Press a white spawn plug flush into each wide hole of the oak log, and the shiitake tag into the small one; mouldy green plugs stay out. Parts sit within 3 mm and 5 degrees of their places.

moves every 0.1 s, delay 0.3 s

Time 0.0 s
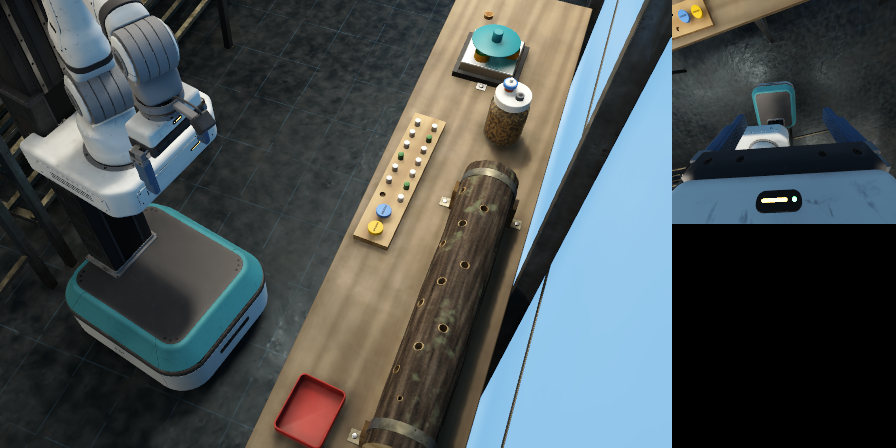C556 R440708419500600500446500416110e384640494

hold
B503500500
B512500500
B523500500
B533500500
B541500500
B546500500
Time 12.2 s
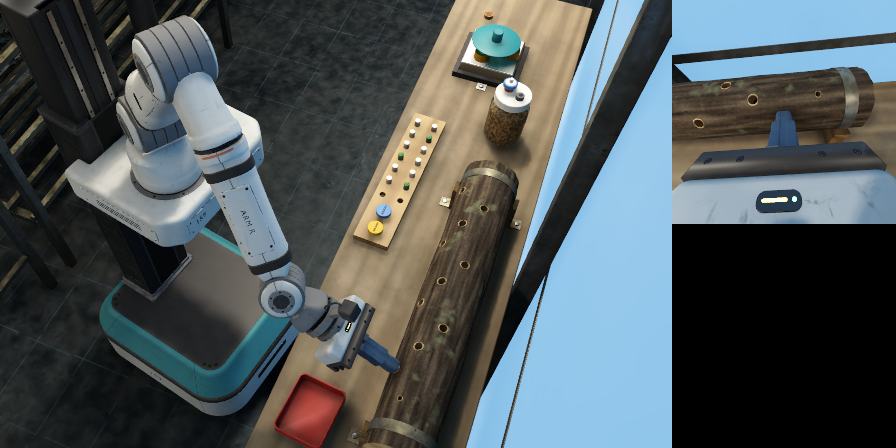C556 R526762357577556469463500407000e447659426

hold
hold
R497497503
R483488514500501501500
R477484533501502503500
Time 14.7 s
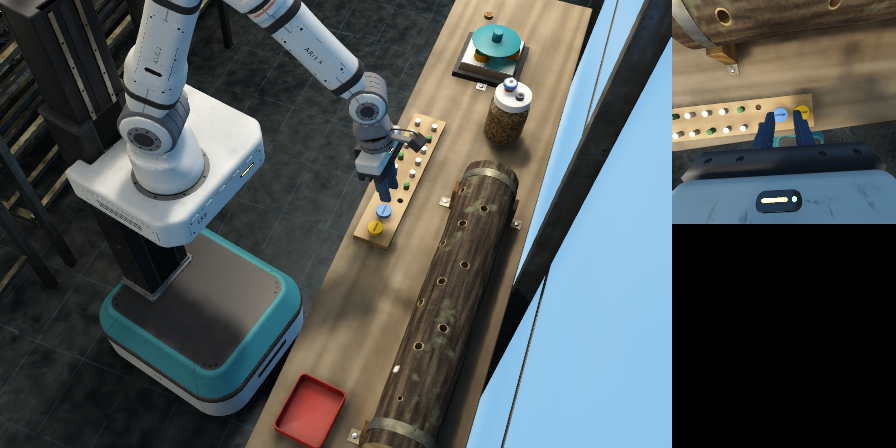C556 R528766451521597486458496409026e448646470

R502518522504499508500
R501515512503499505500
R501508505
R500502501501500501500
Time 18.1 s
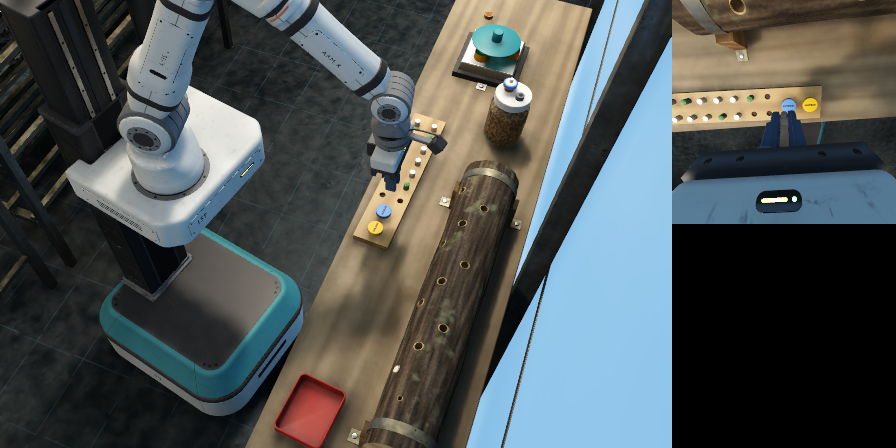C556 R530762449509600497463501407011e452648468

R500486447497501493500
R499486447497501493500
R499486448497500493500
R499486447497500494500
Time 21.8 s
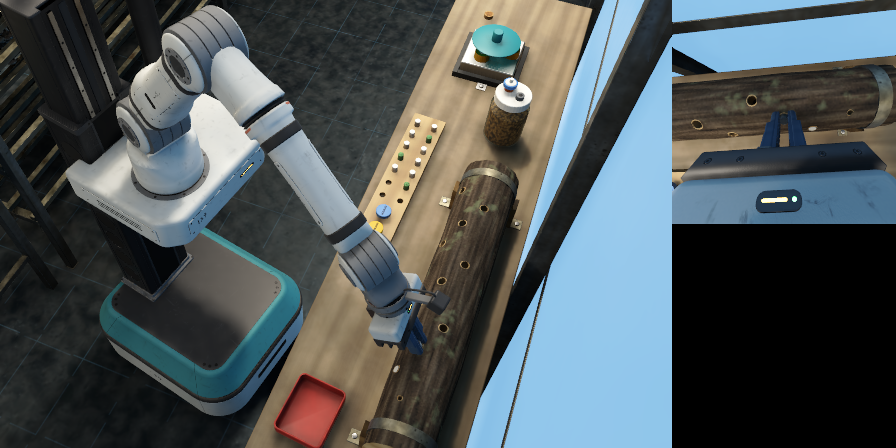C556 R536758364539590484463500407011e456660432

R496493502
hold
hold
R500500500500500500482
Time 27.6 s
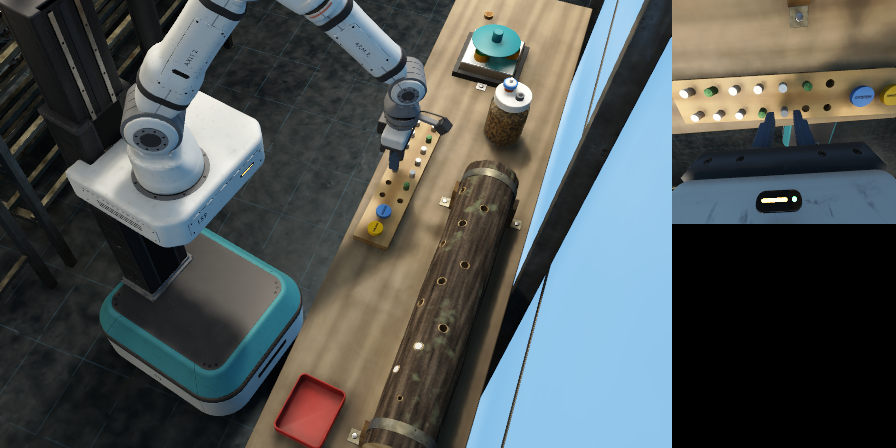C556 R534781480501600500463500407026e468656477

R500501500
hold
R500500500500500500474
hold
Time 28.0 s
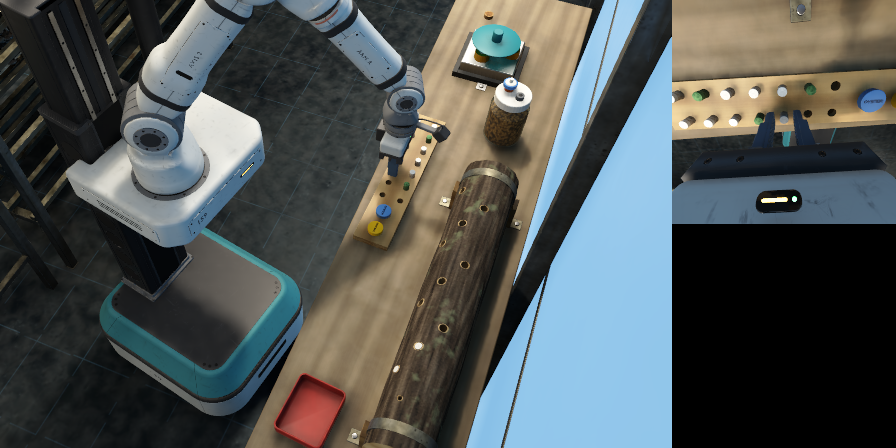C556 R534785480500600500463500407026e470657477

hold
hold
hold
hold
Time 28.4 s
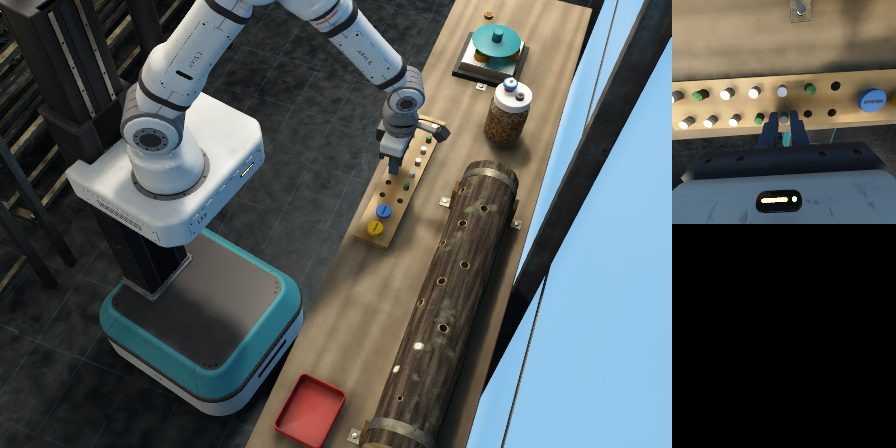C556 R534785480501600500463500407013e470657477

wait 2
R501486497
R501472492
R502461482
R503460471500500501500
R505463461500501502500
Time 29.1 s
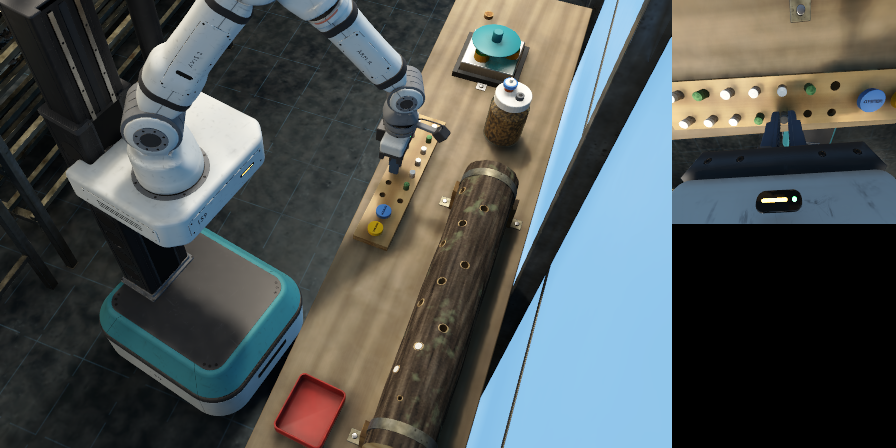C556 R534784479500600500463500407011e469657477

R506468455
R507474451500500502500
R507477448
R507481447501500502500
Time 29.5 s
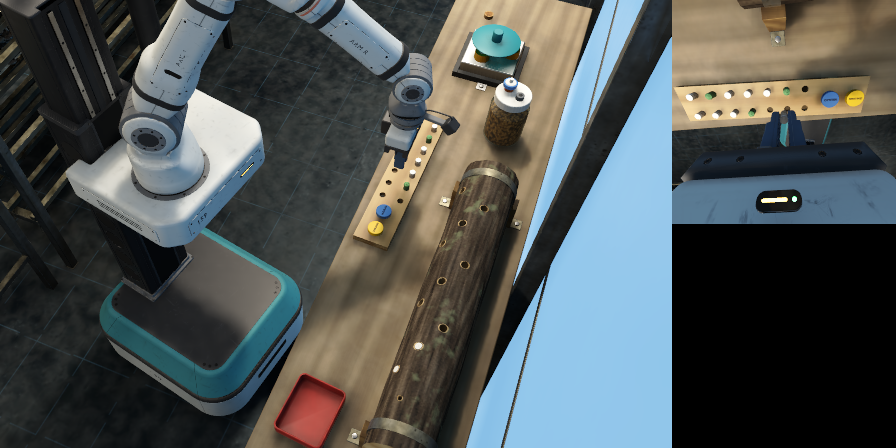C556 R535768468500600500463500407011e462652472

R507483447
R507484446500500502500
R507485445500500502500
R507485446
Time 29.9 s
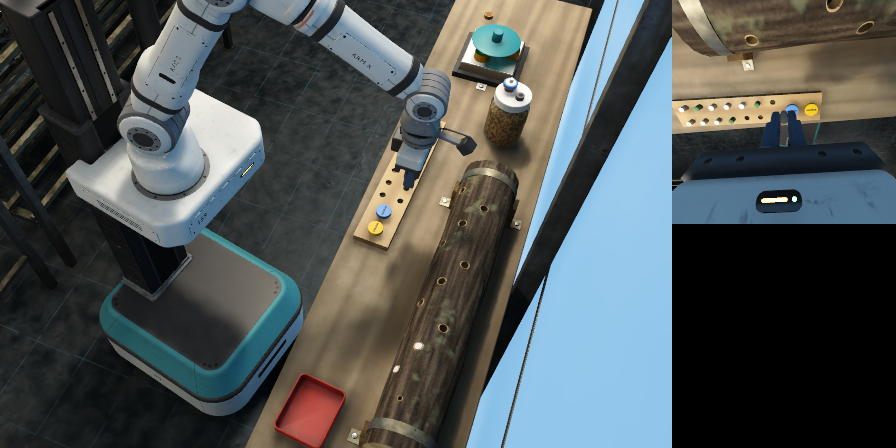C556 R538758448498600502463500407011e461652465

R508485446500500501500
R508484446500500502500
R507485446
R507486446500500502500
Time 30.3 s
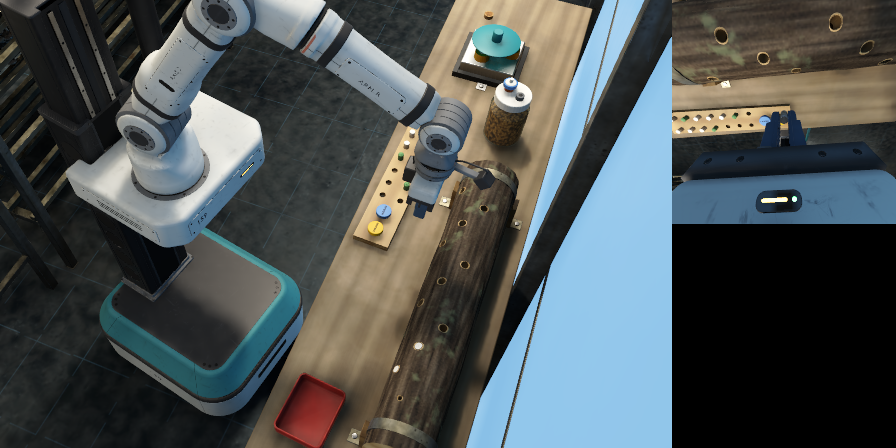C556 R541752425495600503462501407011e464656455

R507485446
R508486446500500501500
R508487446500500501500
R506491449500500501500
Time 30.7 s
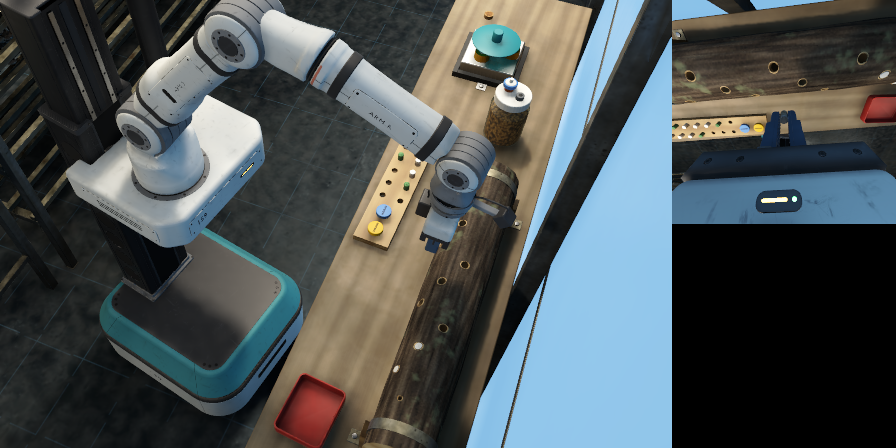C556 R544746403493600503463500407011e469662445

R505497454500500501500
R503507466
R502513478
R500510491
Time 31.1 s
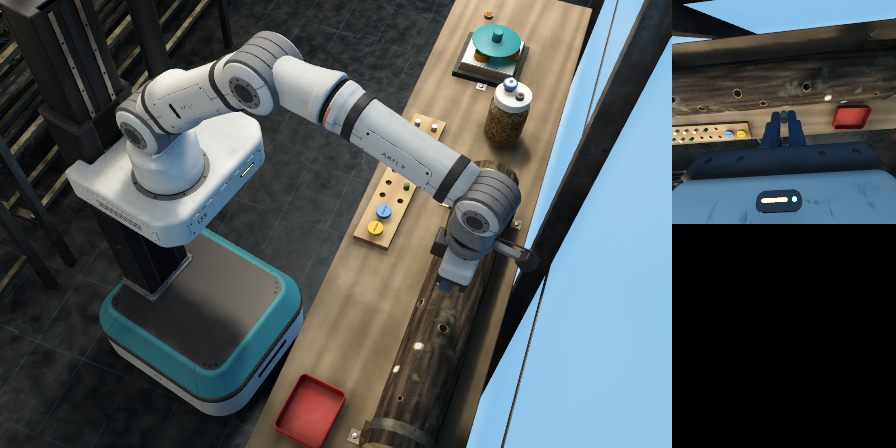C556 R547740381491600504463500407011e476674432

R500504497500500500500
hold
hold
R500507501
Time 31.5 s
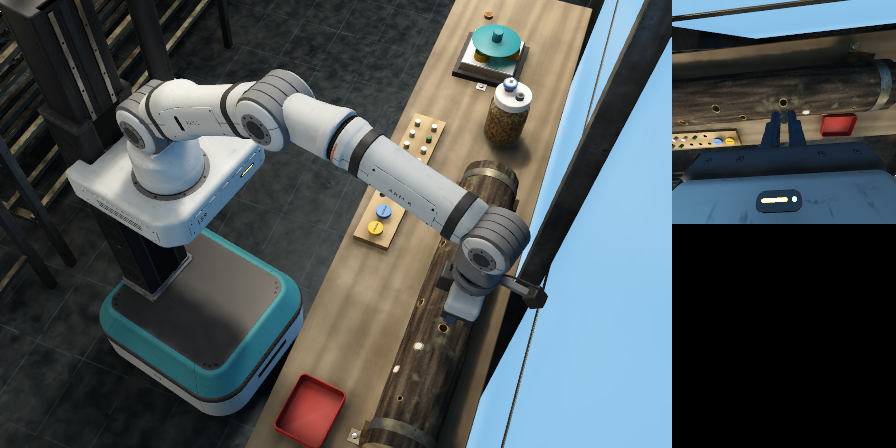C556 R548744371490599504463500407011e479683425

R499514502
R499519502
R499518502
R499516501
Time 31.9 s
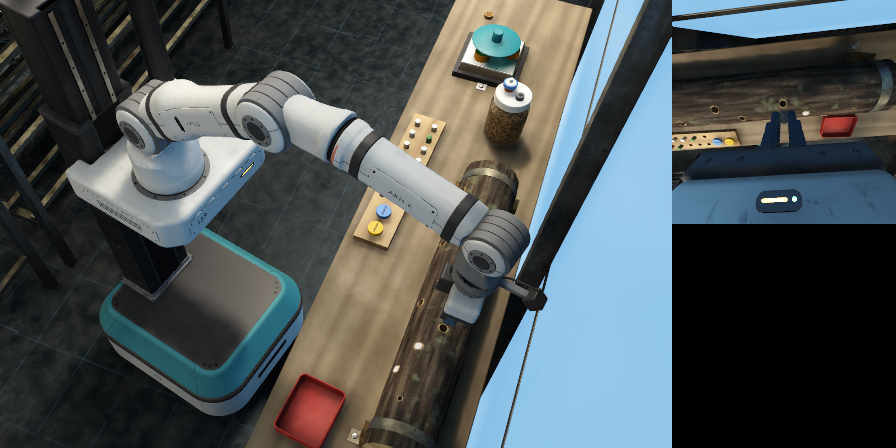C556 R548745371490599504463500407011e479683425

R499514501
R499513501
R498511501
R499509501
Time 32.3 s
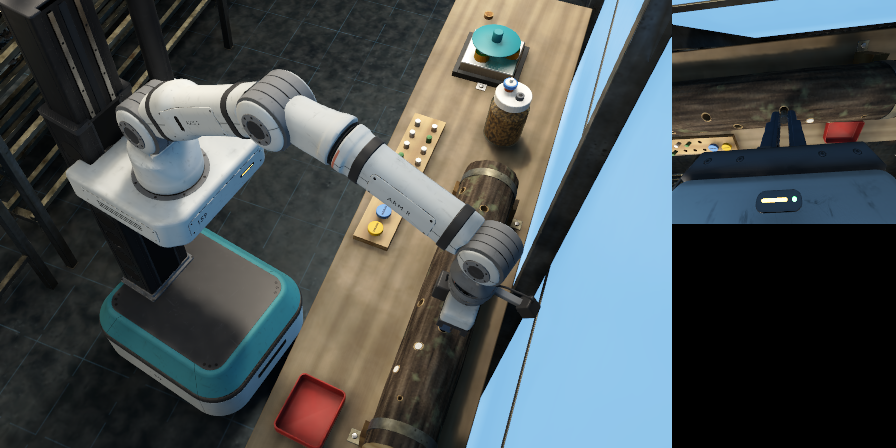C556 R547753371490599504463500407011e479683425

R499510501
hold
hold
hold
